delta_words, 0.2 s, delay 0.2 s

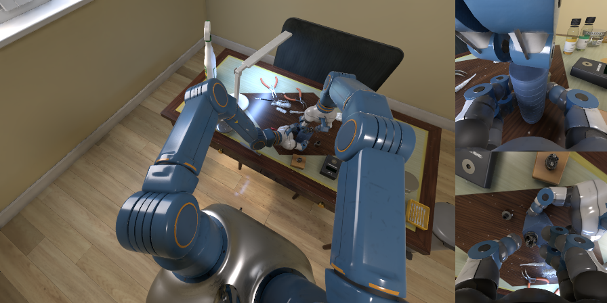R 342 643 479, 0 100 0, -99 0 15, 25, tips 0 -25 116, 16 23 118, -16 23 117. L 321 712 476, 95 24 20, 20 0 -98, 33, tips 0 28 115, 15 -27 117, -15 -27 117. Camera 754, 0 87 49, 100 0 0

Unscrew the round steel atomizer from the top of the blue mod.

R up 1 away 1 cw 48 open 1t500499500i500501500m500501501 L down 1 tipaway 0 close 15t500482491i499515494m500517493
